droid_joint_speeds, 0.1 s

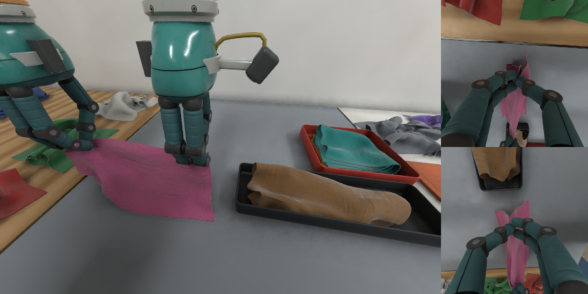R joints 90 18 -74 96 -98 90 93, 352 85 104, -1 0 -100, -100 -3 1, 0, tips 0 -9 145, 12 3 146, -12 4 147. L joints 83 84 -86 128 -92 71 65, 344 279 104, -1 0 -100, 100 4 -1, 0, tips 0 10 145, 12 -4 147, -12 -2 147. Torso joints 481. Base. Head 12 38. Camera 192 18 249, 77 16 -62, 21 -98 0

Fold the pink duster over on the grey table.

[0.07, 0.01, 0.07, 0.01, 0.08, 0.07, 0.02, 1.00, 0.000, 0.000, 0.000, 0.000, 0.000, 0.000, 0.000, 0.000, 0.000, 0.09, 0.09, 0.09, 0.08, 0.15, 0.11, -0.01, 1.00, 0.000, 0.000, 0.000, 0.000, 0.000, 0.000, 0.000, 0.000, 0.000, 0.000, 0.000, 0.000, 0.00, 0.00, 0.00]
